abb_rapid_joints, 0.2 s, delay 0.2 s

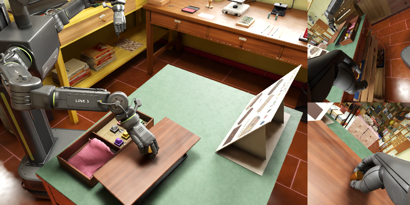R joints 111 53 -121 65 72 -55 56, 659 -487 924, 8 -6 -99, 81 -57 10, 16, tips 13 29 105, 20 57 105, 5 56 105, -8 35 47, -18 35 43. L joints 107 77 -88 113 126 -76 -42, 411 252 988, 1 -1 -100, -18 98 -1, 11, tips 13 -23 104, 13 -56 105, 6 -36 62, -8 -34 55, -18 -33 50. Torso joints 594. Base. Camera 733 -1062 1630, -7 76 -64, 100 10 0
T_ROB_R: MoveAbsJ [111.4,53.5,-120.5,65.3,72.5,-54.6,55.7], vmax, fine, tool0;
T_ROB_R: g_MoveTo 15.6;
T_ROB_R: Set_thumb [13.0,28.8,104.5];
T_ROB_R: Set_index [20.3,57.5,105.0];
T_ROB_R: Set_middle [4.8,56.5,105.3];
T_ROB_R: Set_ring [-8.1,35.2,46.9];
T_ROB_R: Set_little [-18.3,35.0,42.8];
T_ROB_L: MoveAbsJ [107.0,76.6,-88.4,113.2,125.6,-76.1,-41.7], vmax, fine, tool0;
T_ROB_L: g_MoveTo 10.7;
T_ROB_L: Set_thumb [12.8,-22.7,104.0];
T_ROB_L: Set_index [12.8,-55.8,104.8];
T_ROB_L: Set_middle [5.5,-36.3,61.8];
T_ROB_L: Set_ring [-8.3,-34.2,55.2];
T_ROB_L: Set_little [-18.1,-33.3,49.9];
Set_torso [593.9];
Set_base [0.0,0.0,0.0];

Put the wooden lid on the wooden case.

T_ROB_R: MoveAbsJ [110.9,52.9,-120.4,64.1,73.0,-54.3,55.2], vmax, fine, tool0;
T_ROB_R: g_MoveTo 0.8;
T_ROB_R: Set_thumb [14.2,45.7,98.5];
T_ROB_R: Set_index [19.1,49.1,102.7];
T_ROB_R: Set_middle [5.4,47.9,102.3];
T_ROB_R: Set_ring [-8.2,34.5,47.4];
T_ROB_R: Set_little [-18.1,35.0,42.7];
T_ROB_L: MoveAbsJ [106.8,76.0,-88.6,112.5,125.5,-76.0,-41.8], vmax, fine, tool0;
T_ROB_L: g_MoveTo 11.2;
T_ROB_L: Set_thumb [12.4,-23.3,104.1];
T_ROB_L: Set_index [12.7,-55.5,104.8];
T_ROB_L: Set_middle [5.5,-36.0,62.1];
T_ROB_L: Set_ring [-8.2,-34.2,54.3];
T_ROB_L: Set_little [-17.5,-33.4,49.2];
Set_base [-55.9,35.8,0.1];
